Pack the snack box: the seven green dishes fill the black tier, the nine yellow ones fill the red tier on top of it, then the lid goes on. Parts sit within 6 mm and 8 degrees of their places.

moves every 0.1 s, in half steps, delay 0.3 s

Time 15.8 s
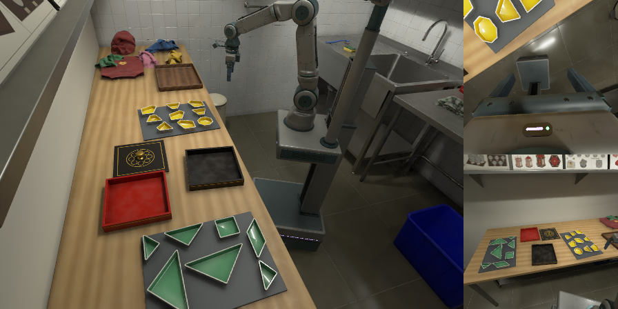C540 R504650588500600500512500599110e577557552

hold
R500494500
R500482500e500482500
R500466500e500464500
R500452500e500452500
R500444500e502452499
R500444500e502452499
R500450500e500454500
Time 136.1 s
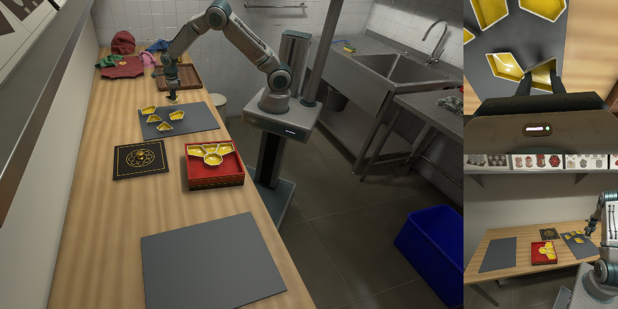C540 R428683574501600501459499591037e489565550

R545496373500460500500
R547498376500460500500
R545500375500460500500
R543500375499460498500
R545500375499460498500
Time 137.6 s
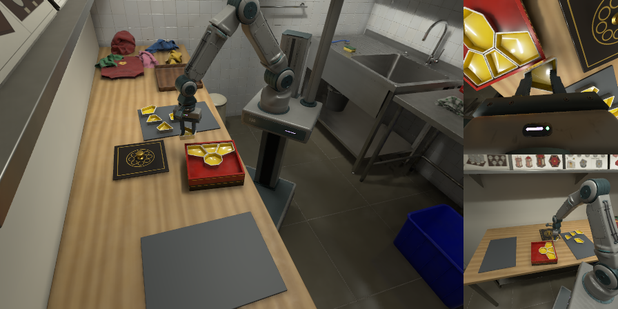C540 R463676479500600501400500507037e511553511

R524506436500480502500
R513504464500488502500
R505502487
hold
hold
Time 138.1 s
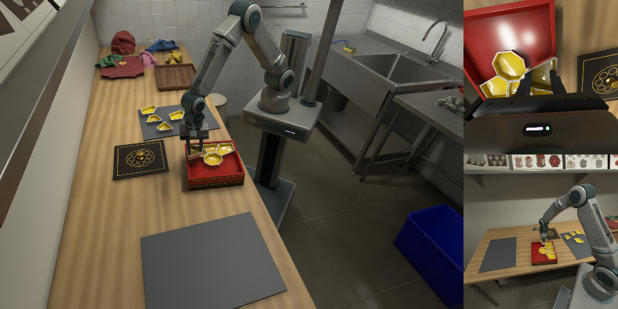C540 R471678456500600501402500481037e513557501

R500500500
hold
hold
hold
hold
R502512500
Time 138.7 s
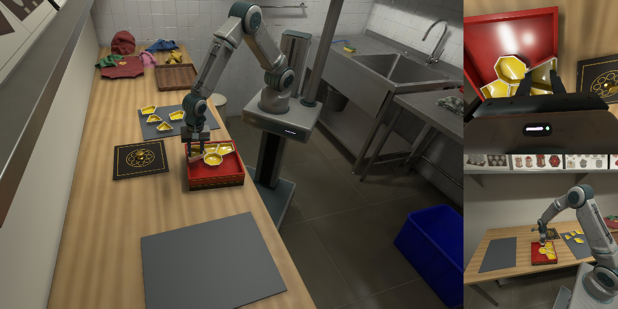C540 R472679455500600500402500480037e512557501

R502524500
R502536500
R500538500
R500536500
R500530500
R500522500
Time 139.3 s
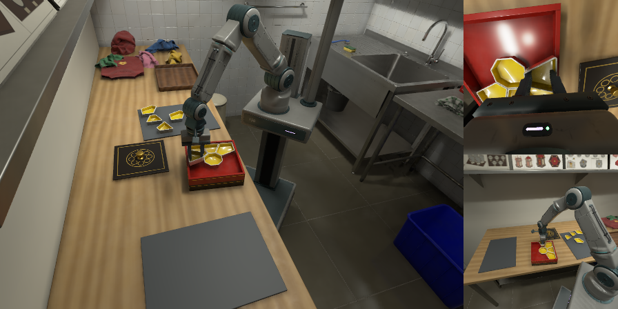C540 R472685455500600500402500480037e510560499

R500514502
R500508502
R500506500
R500504500
hold
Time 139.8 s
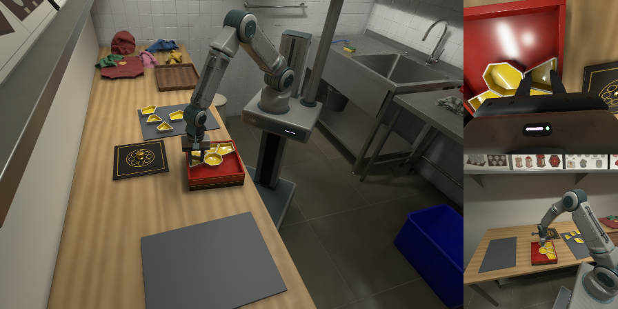C540 R472690455500600500402500480037e508563497

hold
R500504500500500498490
R500504500500500498490
R500504500500500500490
hold
hold
